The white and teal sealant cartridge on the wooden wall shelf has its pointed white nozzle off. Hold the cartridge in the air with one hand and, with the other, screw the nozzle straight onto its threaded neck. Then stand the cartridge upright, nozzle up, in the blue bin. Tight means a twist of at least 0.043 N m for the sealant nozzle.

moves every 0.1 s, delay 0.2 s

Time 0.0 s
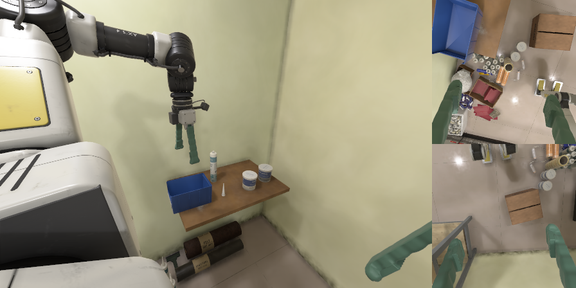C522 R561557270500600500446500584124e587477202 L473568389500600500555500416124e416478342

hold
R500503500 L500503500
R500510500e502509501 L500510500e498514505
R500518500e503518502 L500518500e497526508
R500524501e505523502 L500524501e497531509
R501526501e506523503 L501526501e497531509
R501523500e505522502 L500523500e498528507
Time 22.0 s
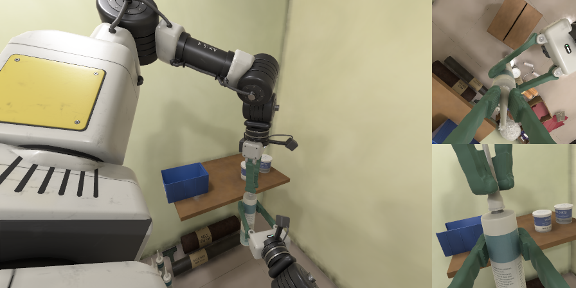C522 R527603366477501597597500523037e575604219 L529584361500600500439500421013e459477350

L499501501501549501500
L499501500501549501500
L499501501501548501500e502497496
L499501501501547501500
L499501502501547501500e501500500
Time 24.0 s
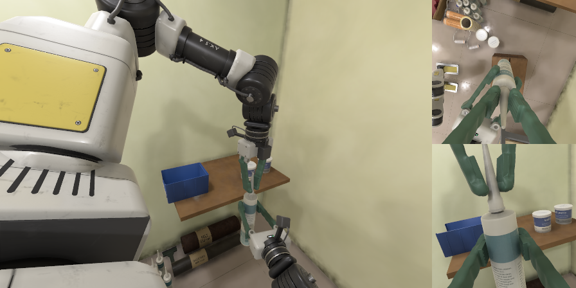C522 R527603366477501597597500523037e575604219 L528584362500600500592500540013e460474347

L501501500500532500500e500504504
L501501500501519500516e498507507
L501500500501509500500
Le498505506
hold
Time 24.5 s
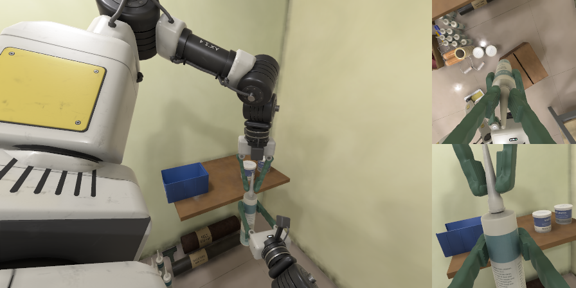C522 R527602365477501597597500523037e575604219 L528584361499600500599501489013e460476348

hold
L500500500
hold
hold
hold
L500500500500480500500e497507507
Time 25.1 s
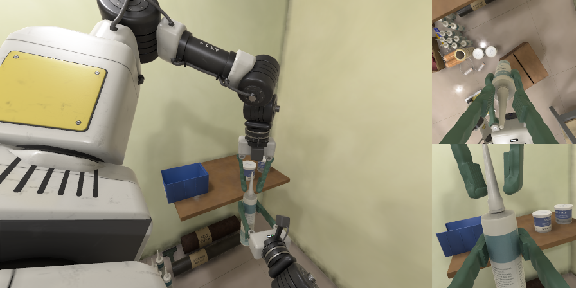C522 R527603365477501597597500523037e575604219 L528584362500600501599501489029e460477350

L499500500500460500500
L499500500500453499500
L500499500500453499500
L499500500500453500500e499509508
L500500500500452500500
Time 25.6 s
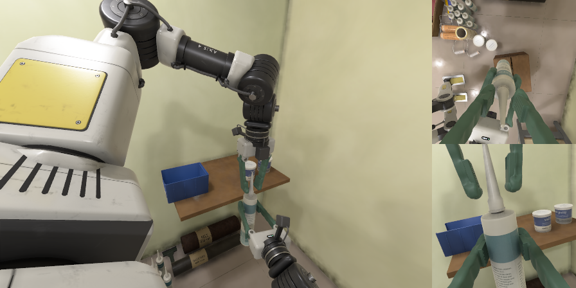C522 R527603365477501597597500523037e575604219 L528584362500600501585500552029e458481353

L500500500500452500500
L499500500500453500500
L500500499501453500500
L500500499501453500500e499508506
L500500500500453500500
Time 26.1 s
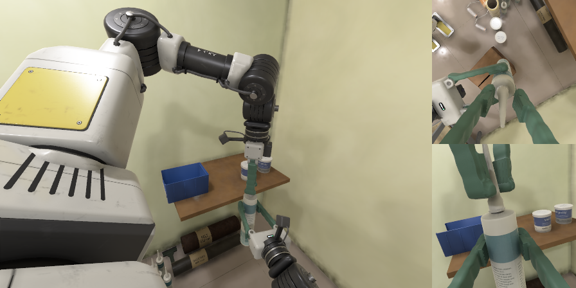C522 R527603365477501597597500523037e575604219 L528584362500600501511499599029e458484356

L499500500500452500500
L500500499500452500500
L500500499501453499500
L500500500501453499500
L500500500500453500500e500507505
